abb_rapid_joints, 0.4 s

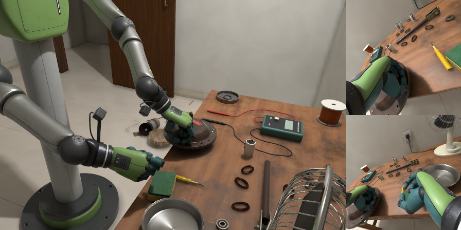R joints 45 17 -32 34 110 -40 -20, 731 -152 821, 8 86 -51, 100 -7 3, 5, tips 18 33 107, 18 61 108, 6 44 74, -10 40 66, -22 39 59. L joints 59 -6 -79 31 17 -57 82, 718 17 765, 9 3 -100, -92 -37 -9, 0, tips 17 -36 105, 19 -55 108, 7 -43 71, -10 -40 63, -22 -39 57. Camera 1103 -649 1318, -47 73 -50, 84 54 1
T_ROB_R: MoveAbsJ [45.0,17.4,-31.9,33.8,109.7,-40.1,-20.1], vmax, fine, tool0;
T_ROB_R: g_MoveTo 4.7;
T_ROB_R: Set_thumb [17.6,32.7,106.8];
T_ROB_R: Set_index [17.9,61.0,107.9];
T_ROB_R: Set_middle [6.4,43.6,74.0];
T_ROB_R: Set_ring [-10.2,40.5,65.5];
T_ROB_R: Set_little [-21.8,39.1,59.3];
T_ROB_L: MoveAbsJ [59.2,-6.4,-79.3,30.8,17.1,-56.6,81.9], vmax, fine, tool0;
T_ROB_L: g_MoveTo 0.0;
T_ROB_L: Set_thumb [17.4,-35.6,105.3];
T_ROB_L: Set_index [18.9,-55.2,107.8];
T_ROB_L: Set_middle [6.6,-43.2,70.7];
T_ROB_L: Set_ring [-9.6,-40.3,62.8];
T_ROB_L: Set_little [-21.5,-39.5,56.9];

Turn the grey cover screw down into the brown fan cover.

T_ROB_R: g_MoveTo 4.8;
T_ROB_R: Set_thumb [17.7,31.8,106.8];
T_ROB_R: Set_index [18.0,61.4,107.8];
T_ROB_R: Set_middle [6.3,43.6,73.7];
T_ROB_R: Set_ring [-10.2,40.5,65.7];
T_ROB_R: Set_little [-21.6,39.0,59.2];
T_ROB_L: MoveAbsJ [59.6,4.9,-82.7,42.8,32.0,-38.1,51.2], vmax, fine, tool0;
T_ROB_L: Set_thumb [17.9,-37.4,104.6];
T_ROB_L: Set_index [19.6,-51.2,105.4];
T_ROB_L: Set_middle [6.6,-43.1,70.3];
T_ROB_L: Set_ring [-9.6,-41.4,62.1];
T_ROB_L: Set_little [-21.3,-39.4,56.6];
